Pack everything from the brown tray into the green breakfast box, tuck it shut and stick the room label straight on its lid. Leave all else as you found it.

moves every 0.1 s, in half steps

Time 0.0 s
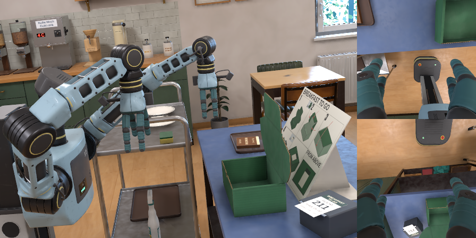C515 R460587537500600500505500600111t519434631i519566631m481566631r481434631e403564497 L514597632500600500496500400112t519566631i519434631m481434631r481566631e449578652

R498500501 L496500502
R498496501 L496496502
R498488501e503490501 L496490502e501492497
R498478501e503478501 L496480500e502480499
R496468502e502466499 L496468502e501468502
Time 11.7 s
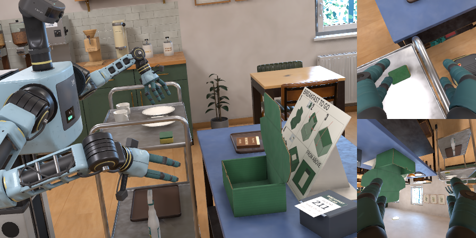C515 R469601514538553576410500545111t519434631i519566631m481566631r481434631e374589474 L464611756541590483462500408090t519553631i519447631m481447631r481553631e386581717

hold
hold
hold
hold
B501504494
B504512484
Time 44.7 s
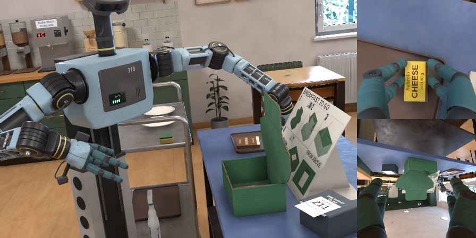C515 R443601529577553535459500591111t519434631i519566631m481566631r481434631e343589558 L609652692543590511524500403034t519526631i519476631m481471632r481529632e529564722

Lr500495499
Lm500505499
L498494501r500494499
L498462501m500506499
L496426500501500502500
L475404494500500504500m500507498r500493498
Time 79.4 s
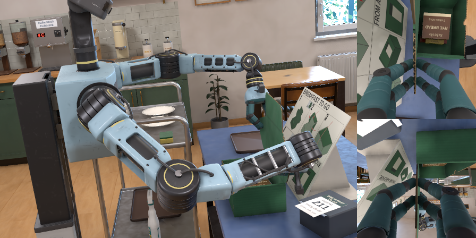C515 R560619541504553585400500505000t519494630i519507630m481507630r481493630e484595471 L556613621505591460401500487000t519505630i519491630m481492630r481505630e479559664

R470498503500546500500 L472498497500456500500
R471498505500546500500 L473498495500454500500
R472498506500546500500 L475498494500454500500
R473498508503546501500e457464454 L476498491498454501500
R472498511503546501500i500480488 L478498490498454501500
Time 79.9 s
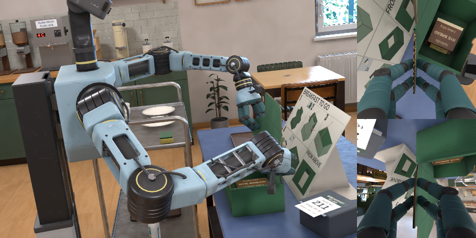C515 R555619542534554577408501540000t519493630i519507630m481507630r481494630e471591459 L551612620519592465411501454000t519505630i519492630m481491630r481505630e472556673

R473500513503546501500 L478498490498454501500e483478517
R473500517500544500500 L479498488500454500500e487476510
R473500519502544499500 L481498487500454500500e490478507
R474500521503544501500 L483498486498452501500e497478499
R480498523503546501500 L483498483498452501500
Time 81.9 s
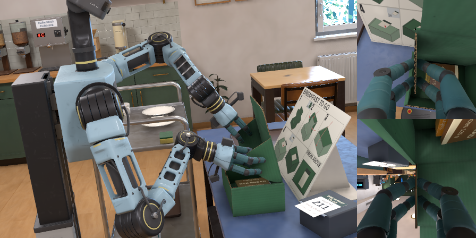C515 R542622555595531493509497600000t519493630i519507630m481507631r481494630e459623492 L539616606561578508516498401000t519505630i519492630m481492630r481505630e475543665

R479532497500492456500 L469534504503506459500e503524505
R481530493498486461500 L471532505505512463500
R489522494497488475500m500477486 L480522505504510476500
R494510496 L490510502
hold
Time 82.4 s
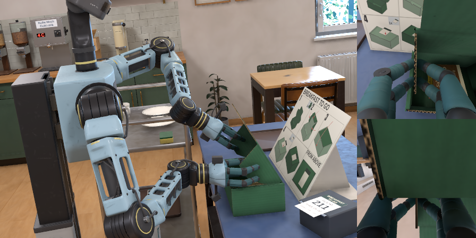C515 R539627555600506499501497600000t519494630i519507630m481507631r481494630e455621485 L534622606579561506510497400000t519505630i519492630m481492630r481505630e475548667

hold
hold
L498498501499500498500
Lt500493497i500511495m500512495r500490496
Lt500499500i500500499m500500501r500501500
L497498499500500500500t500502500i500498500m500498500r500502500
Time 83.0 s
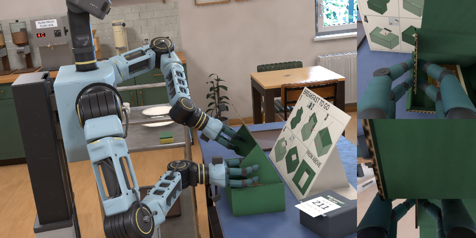C515 R539627555600506499501497600000t518493630i519507630m481507631r481494630e455621485 L534621607579561506509497400000t519506631i519490630m481490631r481506630e475548667

Lt500504500i500496500m500496500r500504500
Lt500512499i500490500m500490499r500511500
Lt500524500i500475500m500476499r500523501
Lt500525500i500475500m500469497r500526500
Li500484500m500477498r500520500
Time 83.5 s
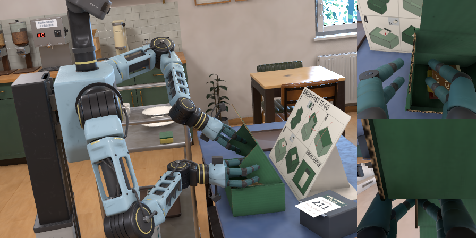C515 R539627555600506499501497600000t518493630i519507630m481507631r481494630e455621485 L534621606579561506509497400047t519531631i519468631m481465630r481528631e475548667

Lt500508500m500493500
Lm500503501
hold
hold
L496498500
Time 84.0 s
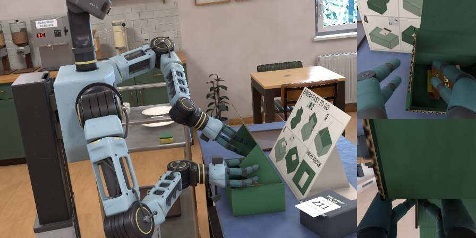C515 R539627555600506499501497600000t518493630i519507630m481507631r481494630e455621485 L534621606579561506509497400054t519535631i519465631m481464631r481535631e475548667

L494496501
L480484500
L455466499
L445448510502508504500
L457438531504518509500
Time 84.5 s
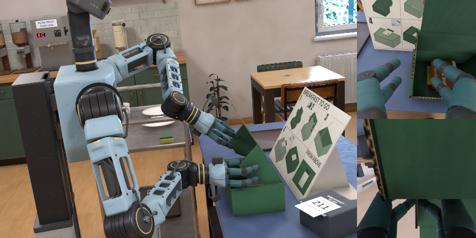C515 R539627555600506499501497600000t518493630i519507630m481507631r481494630e455621485 L527615607578562504506498400054t519535631i519465631m481464631r481536631e472545670

L479440549505530515500
L502446561505536520500e395468582
L515452561505538520500e399492573
L523454560507540519500e412504558
L523456549508538518500e438506538
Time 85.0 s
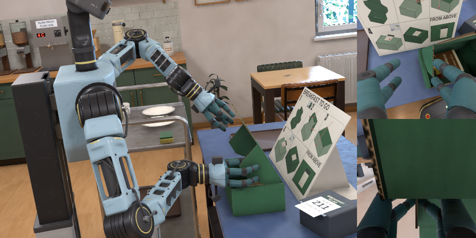C515 R539627555600506499501497600000t518494630i519507630m481507631r481494630e455621485 L528604620567573487479502402055t519536631i519465631m481464631r481536631e451539686

L522456538513538518500e465502519
Rm500476485r500519489 L520458524518538516500e488494503
L517462514520536515500
L515464504524536513500
L516466497526534514500
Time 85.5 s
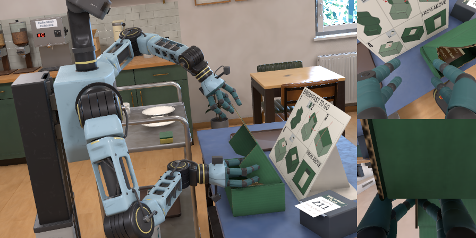C515 R539627555600506499501497600000t518494630i519507630m481507630r481494630e455621485 L532595625553583481451511413055t519536631i519465631m481464631r481536631e448537687

L515468493528534513500
L515470489527532512500
L513470485529532511500
L511470482529532511500
L510472480531532510500
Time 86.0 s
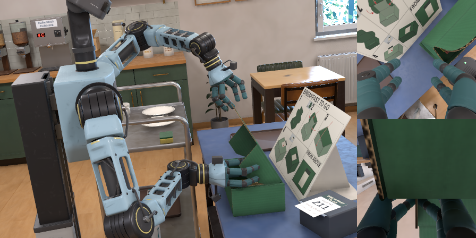C515 R539627555600506499501497600000t518494630i519507630m481507630r481494630e455621485 L535589622540591489429523433055t519536631i519465631m481464631r481536631e456532680

L510472480530532508500
L510472480530530508500
L511472477530530508500
L511472477530530508500
L512472473530532508500e531476444
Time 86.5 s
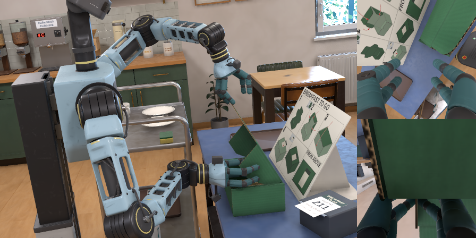C515 R539627555600506499501497600000t518493630i519507630m481507630r481494630e455621485 L538583618532595502414530459055t519536631i519465631m481464631r481536631e463527670

L513472470530532508500e530478440
L512474464528532509500e530482437
L513478452526532508500e532486432
L516480435524534509500
L518488415516532506500
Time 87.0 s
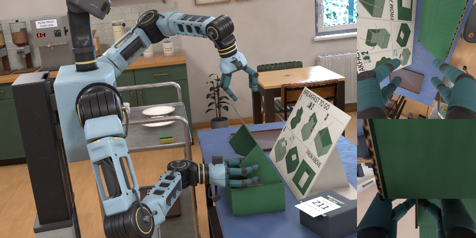C515 R539627555600506499501498600000t518493630i519507630m481507630r481494630e455621485 L542578607528595514405529489055t519536631i519465631m481464631r481536631e471523655

L517502395501524502500
L514512383487514500500
L514520379479510497500
R498500501 L505526401479506498500
L490538441
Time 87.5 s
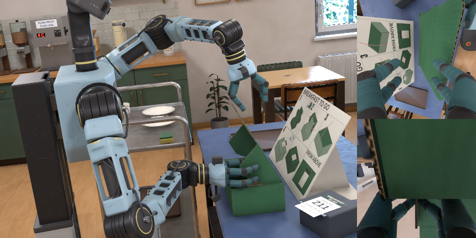C515 R539627554600506499501497600000t518493630i519507630m481507631r481494630e455621485 L545582583528596503404528497055t519536631i519465631m481464631r481536631e478527639

L475546479493500503500
L463546497496500511500
L459548501498500519500
L461552501499500522500e510520502
L470556501499500522500e514526496
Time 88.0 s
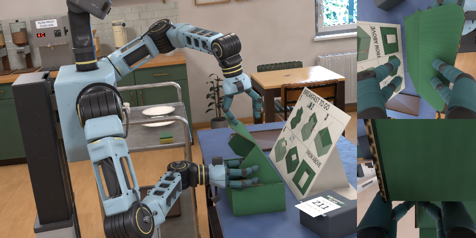C515 R539628555600506499501498600000t519493630i519507630m481507630r481494630e455621485 L537592581517599501402517496052t519533631i519465631m481464631r481534630e480531640

L478560501499500522500t500503500r500502501e516532492
L487560501499500522500r500503501e518540487
L496560502499500522500t500504501e519544480
L503556503498500521500t500504501r500504501
L510548502499500516500
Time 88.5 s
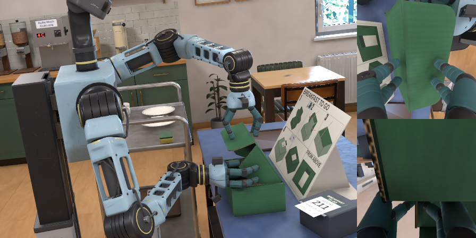C515 R539627555600506499501498600000t519493630i519507630m481507630r481494630e455621485 L536605581499600500400499496056t519537631i519465631m481464631r481535631e484539637

L512540503500500513500t500499500
L514534502499500512500r500503500
L512524501499500507500t500498500i500504500m500504500r500496500
L505514502t500494499i500510499m500509499r500488498
hold
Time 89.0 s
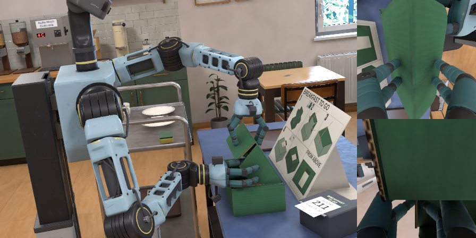C515 R539627555600506499501497600000t519493630i519507630m481507630r481494630e455621485 L538610581492600500400492496053t519535631i519466631m481466631r481535631e486545632

hold
L496504502t500497500r500493500
Lt500500501i500505500m500504500r500496500
Lt500501500i500503500m500502500r500498500
Lt500502500i500502500m500501500r500499500
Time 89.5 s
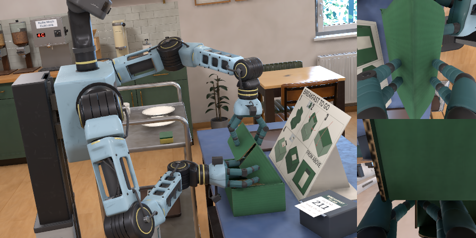C515 R539627555600506499501498600000t519493630i519507630m481507630r481494630e455621485 L539610581493600500400493496051t519534631i519467631m481467630r481533631e486545632

Rt500508497i500490496m500487494r500510496 Li500501500m500500501r500499500
Rt500499500i500499500m500499500r500499500 Lt500502500r500499500
Rt500498500i500502500m500502500r500498500 Li500500501r500500501
Rt500496500i500504500m500504500r500496500 Lm500501500
Rt500495500i500507500m500507500r500494500 Lm500500499
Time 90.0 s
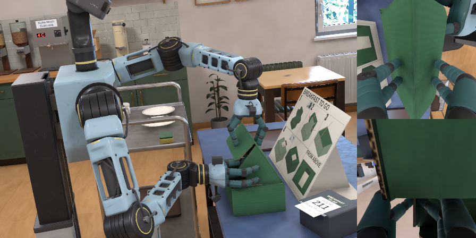C515 R539627554600506499501497600004t519489631i519509631m481510631r481490631e455621485 L538611581492600500400492496055t519537631i519466631m481466631r481536631e486545632

Rt500494500r500493500 Lr500499500
Rt500495499i500505500r500495500 Lm500499500
Rt500497500
Rt500499500
R496500502t500501500
Rt500501500
hold
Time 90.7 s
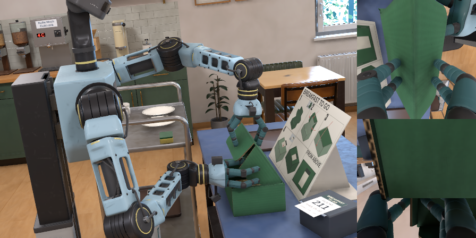C515 R539627555600506499501497600015t519484631i519515631m481515631r481484631e455621485 L538611581492600500400492496055t519537631i519466631m481465631r481536631e486546632

R478498501
R450494501
R424492502
R410490502e465498486 Lm500501500
R421490477499494498500e473476451 Lt500499500m500502500r500497500
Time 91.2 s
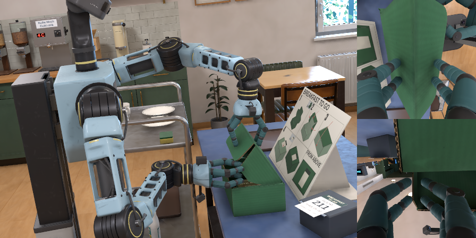C515 R525626555600507500501497600015t519484631i519515631m481515631r481484631e449621482 L538611581492600500400492496055t519537631i519466632m481465631r481536631e486546632

R444490436499480498500 Li500502499
R466490399501468497500
R479488379502462499500 Lm500501500
R487488400500466500500 Li500501500r500498500
R492490444
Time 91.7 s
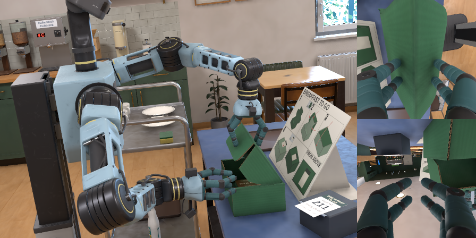C515 R519624534597507523477497597015t519484631i519515631m481515631r481484631e451593454 L538611581492600500400492496055t519537631i519466631m481466631r481536631e486546632

Lm500499500
hold
Lt500501500i500500501r500498500
Li500500501
Lt500500501i500501500
R504500498t500495500i500505500m500505500r500495500 L499502503501500497500t500497500i500504499m500504500r500495500
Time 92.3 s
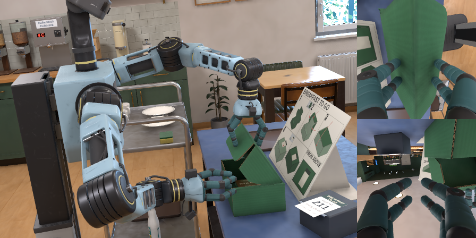C515 R519623533597506524476497597015t519484631i519516631m481515631r481484631e452588451 L538611581492600500400492496056t519537631i519466632m481465631r481536631e486546632

R534500487491496500500 L497506503501500488500t500494499i500509498m500508499r500490499
R564500472481492498500 L495510503502500475500m500508499
R573500466472488497500 L490516502502500466500
R559500470465486496500m500501500 L484518503501500460500t500498500
R544500475461486496500 L475526503500500458500
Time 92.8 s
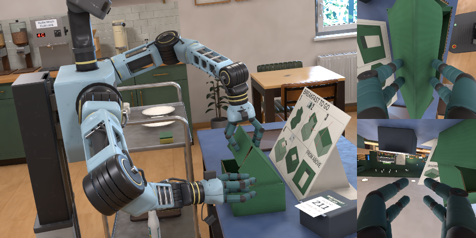C515 R531624527595509530468515594024t519479631i519520631m481520631r481479631e456580449 L537614581514599502401514496045t519532630i519471630m481471630r481531631e484541638

R535500480461486496500 L468530502500500458500i500503500
R529500482461486496500 L465536501500500458500i500503500e484460508
R526500484459484497500 L465540501500500458500
R524500485459484497500 L468542502500500458500
R522502485459484497500 L470544503500500458500i500501500m500501500r500498500
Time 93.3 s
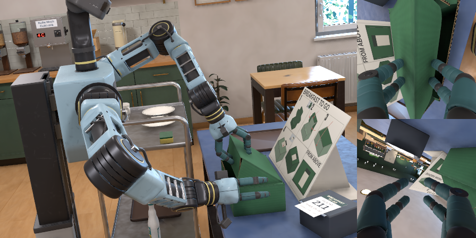C515 R538625523591518538459544580025t519479631i519520631m481520631r481479631e459570448 L531622581547588502412547496045t519532630i519471630m481471630r481530630e481532640

R523502487461486496500 L475542503501502460500t500502500i500499500m500499500r500499500
R521500488463486497500 L481536502502502466500i500499500m500498500r500501500
R512500492475490498500 L487524501501500478500t500503500i500499500
Lt500499500i500504500m500503500r500496500
R500498500 Lt500498500i500506499m500505499
